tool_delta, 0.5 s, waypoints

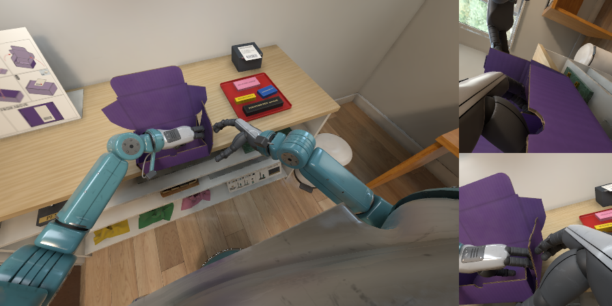R -35 425 307, -85 52 -10, -12 -1 99, 92, tips 15 -7 124, 21 100 125, 4 100 125. L -131 501 370, 12 85 52, -89 32 -32, 54, tips 12 -15 124, 21 -84 126, 4 -82 125. Base. Camera 528, 0 84 54, 100 0 0

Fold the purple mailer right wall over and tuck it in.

R427536457528491494467t501526502i500482502m500491501 L503501505500501500502t503503500i500500499m500501499 B500500500
